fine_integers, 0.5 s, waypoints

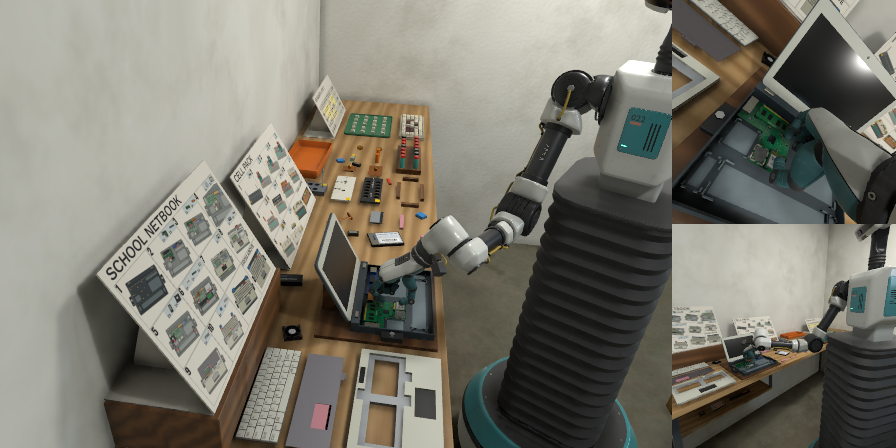R 538 -355 30, 0 0 -100, 50 -86 0, 16, tips 19 25 109, 17 70 109, 7 43 74, -10 41 66, -21 39 60. Base. Camera 1413 114 810, -70 -52 -50, -61 79 3
53817,-35473,3018,-30329,-8184,-1,1649,1879,2485,10864,1712,6958,10873,652,4311,7428,-998,4074,6633,-2140,3936,5987,0,0,0

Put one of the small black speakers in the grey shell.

53800,-35402,4200,-30334,-8182,2,1602,1756,2473,10747,1710,6944,10782,654,4306,7364,-1003,4092,6588,-2114,3939,6001,-21,18,1
